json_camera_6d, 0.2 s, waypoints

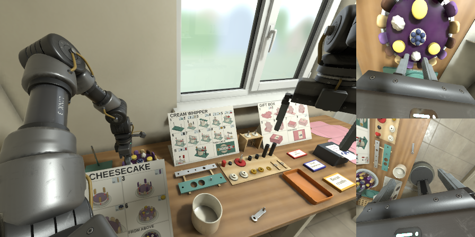R 306 36 332, 0 88 47, 77 30 -57, 110. L -243 212 701, 0 88 48, 23 46 -86, 35. Base. Camera 1357, 0 -88 -48
{"right": {"position": [0.306, 0.036, 0.332], "rotation": [0.642, -0.363, 0.675, 0.766, 0.304, -0.566], "gripper": 0.110}, "left": {"position": [-0.243, 0.212, 0.701], "rotation": [0.973, -0.111, 0.204, 0.232, 0.462, -0.856], "gripper": 0.035}, "base": [0.000, 0.000, 0.000]}

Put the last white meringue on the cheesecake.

{"right": {"position": [0.306, 0.037, 0.331], "rotation": [0.642, -0.364, 0.674, 0.766, 0.305, -0.565], "gripper": 0.110}, "left": {"position": [-0.273, 0.194, 0.679], "rotation": [0.973, -0.110, 0.205, 0.233, 0.462, -0.856], "gripper": 0.035}, "base": [0.000, 0.000, 0.000]}
